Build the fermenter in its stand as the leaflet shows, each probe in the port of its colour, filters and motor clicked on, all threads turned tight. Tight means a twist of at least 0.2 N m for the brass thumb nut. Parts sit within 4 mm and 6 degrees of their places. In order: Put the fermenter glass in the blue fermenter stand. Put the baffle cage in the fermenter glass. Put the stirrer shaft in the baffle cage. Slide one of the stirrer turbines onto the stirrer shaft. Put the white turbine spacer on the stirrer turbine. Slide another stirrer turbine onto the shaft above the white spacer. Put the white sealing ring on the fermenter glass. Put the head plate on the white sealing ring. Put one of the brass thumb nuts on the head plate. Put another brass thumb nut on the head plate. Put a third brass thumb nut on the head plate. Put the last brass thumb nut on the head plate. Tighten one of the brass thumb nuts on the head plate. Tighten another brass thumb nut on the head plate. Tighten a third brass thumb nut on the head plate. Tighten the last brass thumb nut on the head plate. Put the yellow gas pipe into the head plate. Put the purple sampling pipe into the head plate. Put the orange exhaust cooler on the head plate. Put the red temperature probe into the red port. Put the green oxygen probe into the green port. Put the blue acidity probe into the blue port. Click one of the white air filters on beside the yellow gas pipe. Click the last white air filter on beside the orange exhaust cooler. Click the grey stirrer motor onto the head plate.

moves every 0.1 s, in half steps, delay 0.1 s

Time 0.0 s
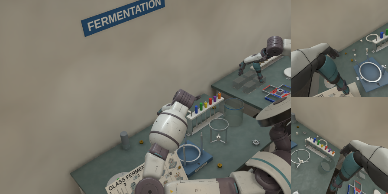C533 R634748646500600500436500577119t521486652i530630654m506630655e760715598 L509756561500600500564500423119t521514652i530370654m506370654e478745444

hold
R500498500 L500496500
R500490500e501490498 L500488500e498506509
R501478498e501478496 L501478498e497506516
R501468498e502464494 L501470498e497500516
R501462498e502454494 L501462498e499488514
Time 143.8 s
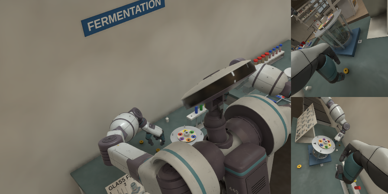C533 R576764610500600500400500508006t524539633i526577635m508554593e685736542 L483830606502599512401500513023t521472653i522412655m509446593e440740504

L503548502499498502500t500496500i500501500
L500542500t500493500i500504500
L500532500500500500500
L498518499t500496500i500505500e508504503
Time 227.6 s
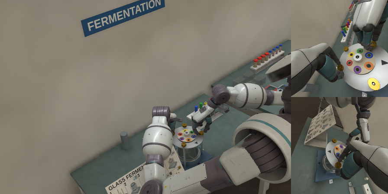C533 R550793584499600501405500470014t520534652i524583654m508554587e684764604 L509794589501600500494500400014t521465653i523416655m508446584e486767454

R499500502496402499500t501498501i498502501m500501506 L501498498502402504500t500502500i500501500
R497506500496400499500i499500500 L500494500502400504500m500500503
R497506500497418500500 L502494501502418504500
R497502500497456500500t500499500i500499500 L502494501500454503500m500500503
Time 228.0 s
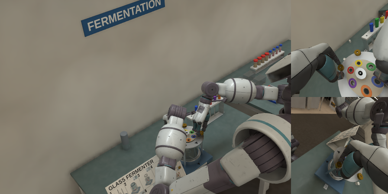C533 R549794584499600499442499418016t521533653i523584655m508555593e672759608 L509793589500600501555501417015t521467653i523416655m509446588e495777460

R498500499498486499500 L501496498500486503500m500500503
hold
Lm500500503
hold
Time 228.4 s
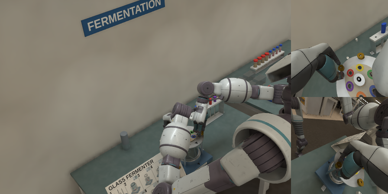C533 R549794584499600499447498415016t521533653i523583655m508555593e670759608 L509793588499600501560502420015t521467653i523416655m509446591e496777461

R500500503500502500500t500502500i500498500 Li500502500
R500500503500508500500t500505500i500495500 L499504504500506500500t501496501i501505500
R502500501500520500500t501511498i501490498m500500498 L498506503500520500500
R503500500501552498500t502525492i504475491m500499496 L499506502500552500500t500496500
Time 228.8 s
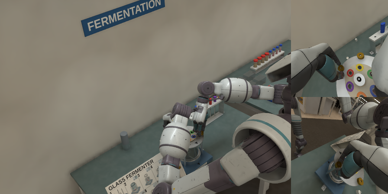C533 R549794584499600499442498419010t521537653i523581655m508555593e671759608 L509793589499600501555501417011t521465654i523420655m509446592e495777461

R503500500500584500500t503529489i505470488 L500502500500584500500t501492498i501509498m500500499
R503498500502598501500t504527490i505472489m500500496 L498500499500598500500t502483494i503519494m500500496
R503498500500596503500t505531488i506469487m500500496e558524474 L499498502500596497500t501482494i503520493
R501498498500594503500t506530488m500500496 L499498502501594496500t501486496i503519494m500500496
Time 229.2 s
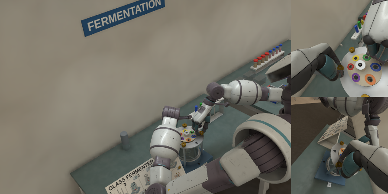C533 R550794584500600499406500467007t519539652i525579654m509554587e684763604 L509794589498600501497501400007t522462652i523421655m509446589e486767454

R501498498502594501500t506528490i503471489m500500496 L499498502501596496500t501485496i503519494m500500496
R502498497503596502500t508525491i499474490m500500496 L500498500501596496500t501481494i503521493m500500496
R501498498503596502500t509523492i501476491m500500496 L500498500498596496500m500500496
R500498500502596501500t506520493i503480493m500500496 L502498501498596496500t501483494i503520493m500500496
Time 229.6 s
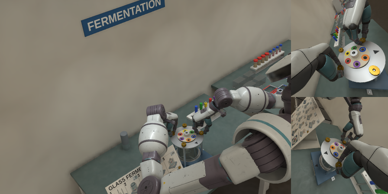C533 R550794584499600500405499533007t520539652i523579654m509554582e684772597 L509794590500600501436501423007t521462652i523421655m509446584e483760461

R498498499503600500500t505517494i503482494m500501497 L500496503498600499500t502484495i503520494m500500496
R500498497503582500500t502510497i501490497m500500499 L502494501498580499500t501491498i502511497m500500499
R500498497503538500500t499502500i500499500m500500502 L500492500498536499500t500499500i500501500m500500502
R498496499504484498500t499501500i500501500 L500492500498484499500t499500500i500499500
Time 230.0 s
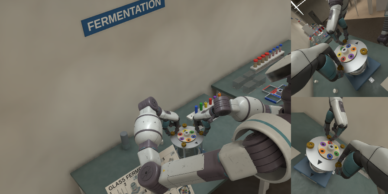C533 R550794584498600500434499575009t520537653i524579654m509555580e673783589 L509794590502600501406502465009t521463653i523421655m509446582e484756474

R498492499504436498500t500501500i500501500 L500496497499436502500i500499500m500500502
R500492500501408498500t500501499i500501500 L498504496499410502500t500500499i500499500
R500494503497400500500i500501500 L500506497500402500500t501501500
R500498503497402500500t500499500i500502500 L501504498503402500500t501502500i500499499e508536431
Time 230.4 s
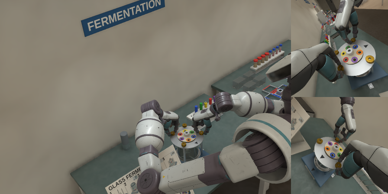C533 R550793584500600502405499531011t520536652i523581654m509555582e683772597 L509794589501600500437500422011t521464652i523418655m509446584e482760462

R498498503496404502500t500499500 L501502498503404500500e527556448
R499498502496406502500 L500502497502404501500
R499498502496406502500m500500501 L498500499503404502500e537554485
R498498503497404500500t501498500m500499505 L498498499502404504500m500500501
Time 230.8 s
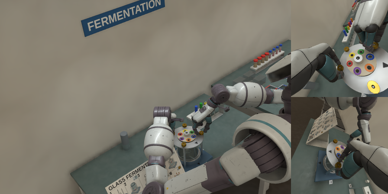C533 R550793584499600501406499466013t520535652i523583654m509555582e684761605 L509794589501600501499501400013t521466653i523418654m509446584e488770455

R496504502496402499500m500500507 L501498498502400504500
R496506502496402499500t501499501i499502500m500500510 L503492500502400504500t500501501i499498501m500500509
R498506499497434500500t500503501 L503498500502434501500t501497501i500502501
R498500499498482499500 L502502501500482503500t500497501
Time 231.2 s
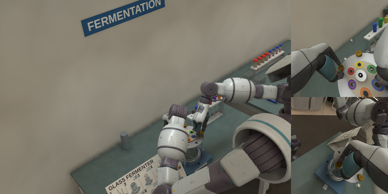C533 R549794584498600499443498418015t521534653i523585654m509554592e672758609 L509793589500600501556501417013t521466653i523417655m509446591e497779461

R501500498500536497500t501506499i501493499m500501500 L500504500499538504500t500498499i500503499
R501500498501576498500t500501500i500501500 L501502498499578502500t501487496i502512496m500500498
R504500498500596500500i500499501 L498500499500596500500t502477493i503521493m500501496
R501498498500598503500t501511497i501490498m500500499 L499498502501598498500t503472490i505528490
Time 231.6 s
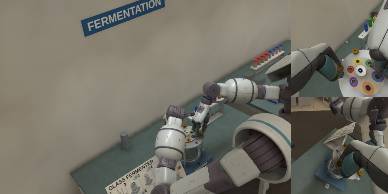C533 R550794584500600499414500449012t521537653i523584655m509555592e681760607 L509794589498600500517501401007t522461652i523420654m509446591e491773456

R501498498500594503500t503529490i504472491m500499496e542532472 L499498502501596496500t505460482i508540481m500500496
R500500497500594503500t506543480i508460481 L499498502501594496500t505462483i508540482m500500496
R500498497503596502500t506538483i507465484m500500496 L500498503501596496500t505464484i507537483m500500496
R500498497503598502500t507537484i506467486m500500496 L500496503500598497500t504467487i506534486m500500496
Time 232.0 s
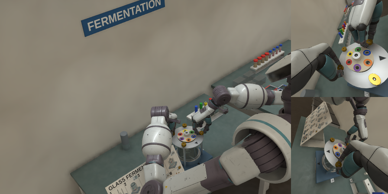C533 R550794584499600500401500513005t518541652i523579653m509554588e686767601 L509794589499600501452501412006t521460652i523421654m509446586e484764458

R498498496503600502500t509534486i506469487m500500496 L500496503498600496500t503472489i505529489m500500496
R498498496502602501500t509532488i505471489m500500496 L503498502497602498500t503475492i504526491m500500496
R498496496503586500500t506520494i503482495m500500499 L502496501498586499500t503485496i502515496m500500499
R497496498503542500500t501504499i501497499m500500502 L502492501498542499500t501497499i502503499m500500502
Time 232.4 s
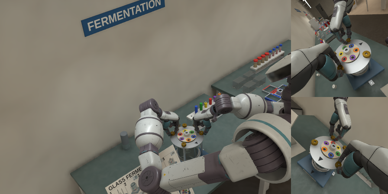C533 R550794584499600500431499572006t517540652i524578654m509554584e675781591 L509794590501600501408501461007t521462653i524421654m509446581e484758473

R497496498504490498500t500500499i500501500 L500494500498488499500t500499500i500499500
R497492498503440500500 L501498498499438502500t500500499
R498490499500410500500t501501500i500501500 L501502496499410502500i500499500
R499492502500402500500t501501500i500501500e564424552 L501502496500402500500t501500500
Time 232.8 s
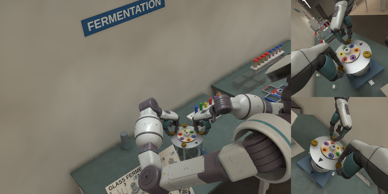C533 R550793584499600501412499548010t517537652i524581654m509554586e680775596 L509793590501600500424500435010t520463652i524419655m509446584e484760466

R499496504497402500500i500502500e545428550 L500502497503404500500t501501500i500498500
R498498503497404500500 L498502499503404502500
R498502503496404502500t500501499 L500506497502404501500i500499499e518538461
R498498503496404502500 L500500500503404502500
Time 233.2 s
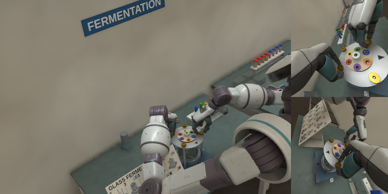C533 R550793584499600501401500483011t517537652i524582654m509554586e685762605 L509794589500600500481500402012t521464652i524417654m509446584e485765455

R499498504497406500500i500498499 L501498498503404502500t500502500i499500500m500500503
R497502500496402499500i500498500 L501498498503402502500t500503500m500500504
R497506500496400499500t504497502i499504501m500500507 L501494498502400504500t500501501i498497501m499499509
R497506500497430500500t504500502 L502496501500430503500t500497501i499500501
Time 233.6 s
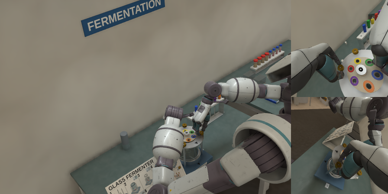C533 R550793584499600499434499425011t518537652i523583654m509554588e675757609 L509793589500600501547501412014t521466653i523416654m509446589e493775458

R499502502498478499500t504510498i501491498m500500504 L502502501500476503500i500504500m500499504
R500498500498530499500t504529490i504471491m500500497 L500504500500530503500
R501498498500570500500t506541481i508458482 L501502498499572502500t501493498i501506498
R502498497502590501500t507541480i508459481m500500496 L498500499500592500500t502481494i502516495m500500497
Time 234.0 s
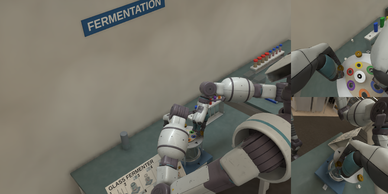C533 R549794584500600499426499433006t520541652i523580654m509554589e677757609 L509794589499600501537501407010t521463653i523419654m509446593e492774457

R502498497502594501500m500500496 L497498500501594498500t503472490i504526491m500501496
R501498496500592503500t508537483i507463484m500500496 L499498502501592498500t504464485i507536485m500500496
R501498496500590503500t508534486i506467487m500500496e526538470 L499498502500592497500t504462484i507538483m500500496
R501498496502590501500t507529489i505473490m500500496 L500498503500592497500t504464484i507536484m500500496
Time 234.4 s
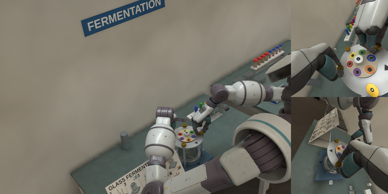C533 R550794584499600500400499491005t519541652i524579654m509554585e686762604 L509794589499600501473501404006t521460652i523421654m509446588e484764455

R498498496502592501500t507523492i504478493m500500496 L500498503501592496500t504466486i506533486m500500496
R498498496502594501500t506518495i502483495m500500496 L500496503498594496500t504471489i505528489m500500496
R498498496502598501500t506513497i500489497m500501497 L500496503498598496500t504475491i504524491m500500496
R498498496503598500500t505511497i500491497 L503496502498600499500t504481494i502519494
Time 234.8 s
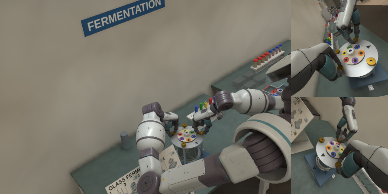C533 R550794584499600500416499554007t519539653i524579654m509555580e681774596 L509794590501600501419501441006t520460652i525421654m509446583e483758467

R498498496503566500500t502506499i501496499m500500501 L502494501500564497500t502492498i500508498m500500501
R497498498503518500500t499501499i501500500 L502492501498516499500t500499500i500499500
R498494499503462500500i501501500 L501494498497462500500t499499500m500500502
R498492499503422500500t501501499e559442545 L501498498499422502500t499500500m500500501
